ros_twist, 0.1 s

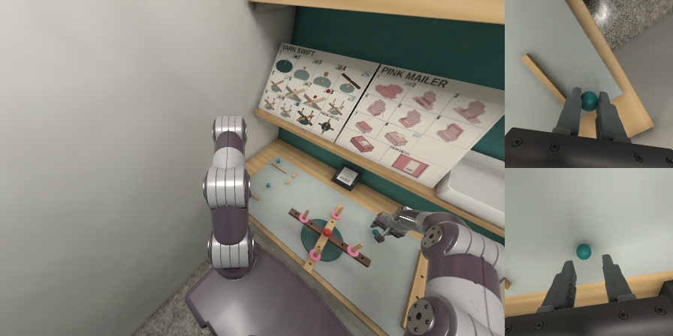R 609 -147 66, 30 1 -95, -1 100 0, 38. L 311 454 58, 0 1 -100, -73 69 1, 24. Base. Camera -1 57 814, 47 46 -75, 70 -72 0

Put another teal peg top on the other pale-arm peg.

right_twist: {linear: {x: 0.000, y: 0.000, z: 0.000}, angular: {x: 0.00, y: 0.00, z: 0.00}}
right_gripper: {position: 0.038}
left_twist: {linear: {x: 0.012, y: -0.208, z: 0.099}, angular: {x: -0.02, y: 0.07, z: -0.51}}
left_gripper: {position: 0.000}
cmd_vel: {linear: {x: 0.000, y: 0.000}, angular: {z: 0.00}}
